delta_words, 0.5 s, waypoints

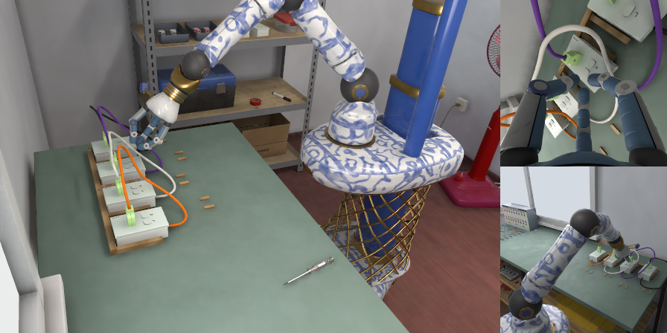R -267 580 1003, -58 77 -26, 70 64 31, 14, tips 0 -15 147, 13 8 147, -13 8 147. Base. Camera 686, 3 54 84, 100 -5 0

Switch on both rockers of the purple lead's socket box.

R left 8 down 10 near 4 cw 1 close 1t500500500i500500500m500500500 B500500500
